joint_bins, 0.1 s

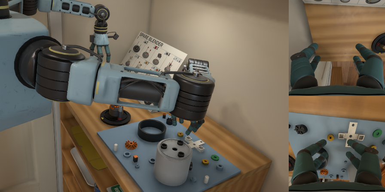R joints 81 50 -89 81 -95 83 -48, 539 -296 75, -1 1 -100, -18 -98 0, 49, tips 18 -33 131, 19 33 131, -19 32 131, -19 -32 131. L joints 105 34 -112 68 -73 82 -77, 584 233 160, 0 0 -100, -31 -95 1, 91, tips 18 53 131, 19 -54 131, -19 -53 131, -19 53 131. Torso joints 758. Base. Camera -208 -672 577, 71 55 -44, 65 -75 10

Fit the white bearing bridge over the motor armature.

126 129 127 124 127 125 125 111 128 128 128 128 128 128 128 128 128 128 128 128 128 128 128 128 128 128 128 208 128 128 128 128 128 128 128 128 128 128 128 128 128 128 128 128
